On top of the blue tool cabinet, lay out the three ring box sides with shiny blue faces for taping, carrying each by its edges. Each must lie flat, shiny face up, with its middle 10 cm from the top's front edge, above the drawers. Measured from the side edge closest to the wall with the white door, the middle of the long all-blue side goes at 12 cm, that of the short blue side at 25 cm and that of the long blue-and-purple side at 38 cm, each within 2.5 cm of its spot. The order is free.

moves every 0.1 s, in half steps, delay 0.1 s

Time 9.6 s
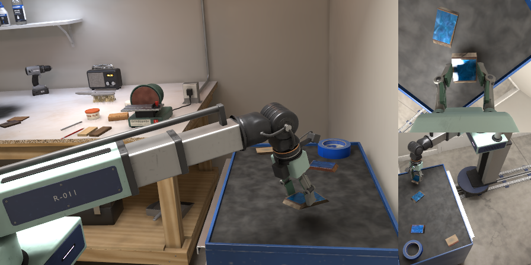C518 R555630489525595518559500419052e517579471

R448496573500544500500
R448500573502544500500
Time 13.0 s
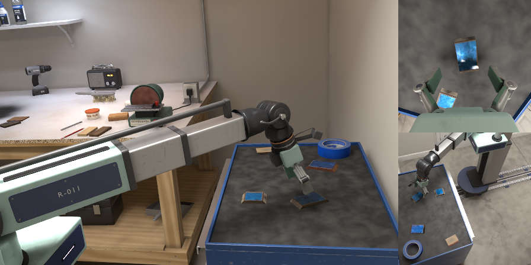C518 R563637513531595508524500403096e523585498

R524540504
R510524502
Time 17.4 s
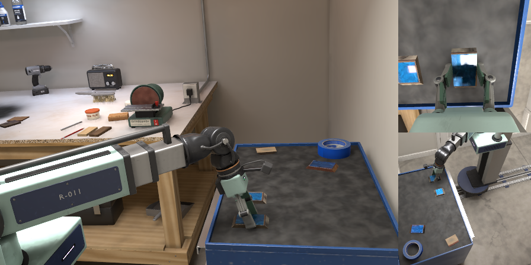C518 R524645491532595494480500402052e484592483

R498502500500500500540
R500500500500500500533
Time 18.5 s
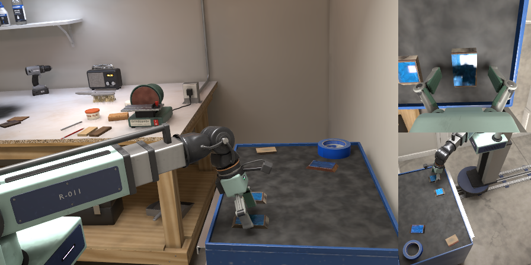C518 R524644491532595494480500402096e484592483

R540422551500504500500
R561434575500508498500
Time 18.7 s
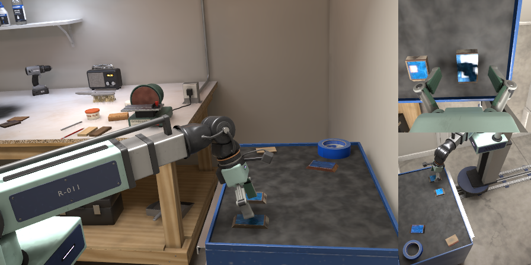C518 R526637494532595494480500402096e485587484

R571452588498508498500
R576468597498510498500
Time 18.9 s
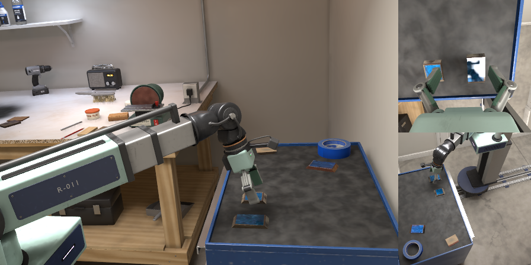C518 R531631500532594493477500403096e490581490

R579478600500510500500
R579486602500508500500
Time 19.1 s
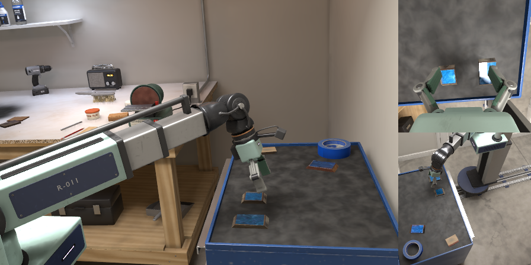C518 R538628509532594491475500403096e497578498

R579492602500508498500
R579496602500508498500
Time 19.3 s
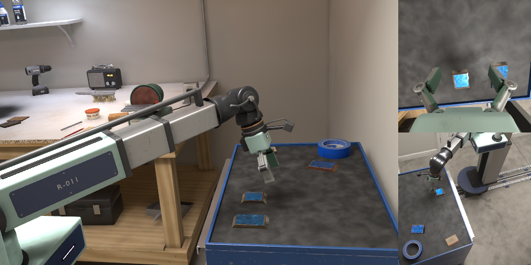C518 R545627517532594490472500404096e505577507

R579498602500510498500
R581500600500508498500
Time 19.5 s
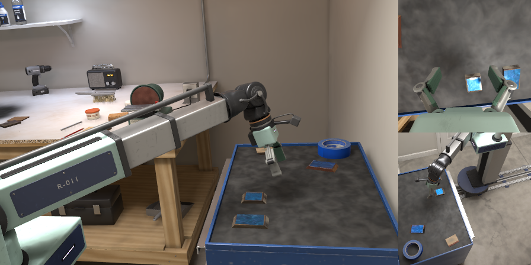C518 R552627526532594489469500405096e511576516

R579502602500508498500
R579504602500508498500
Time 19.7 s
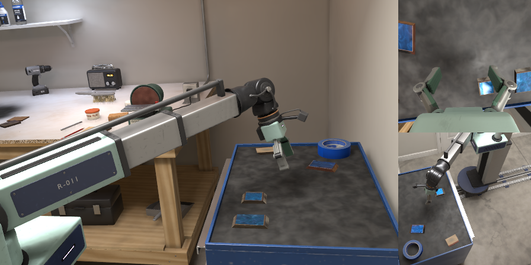C518 R559627535532594488467500406096e519576525

R579506602500508498500
R579508602500508498500
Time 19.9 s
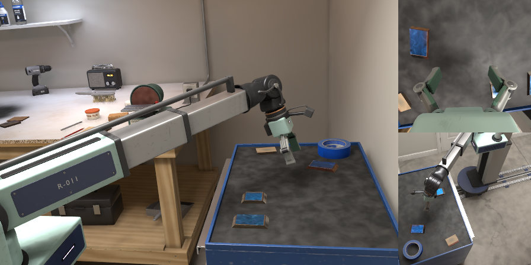C518 R566627544532594488464500407096e526576534

R579510602500508498500
R579514600500510500500
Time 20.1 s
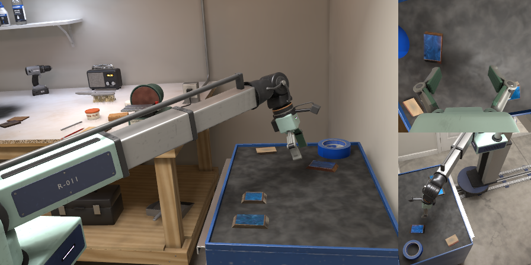C518 R573628553532594487462500407096e533577543

R578516597500510500500
R564516583500508498500
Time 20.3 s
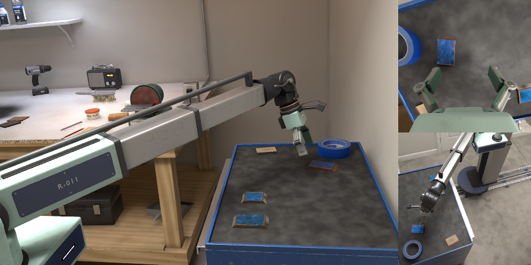C518 R580629561532594485459500409096e540578552

R547512562500508498500
R525508532
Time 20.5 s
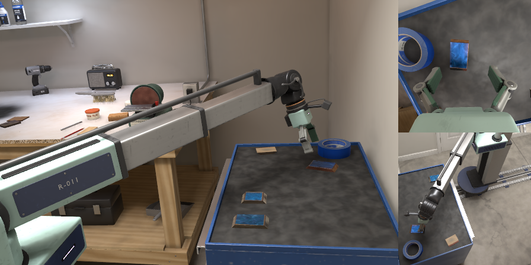C518 R585631569532594485457500410096e547579560

R512504514
hold
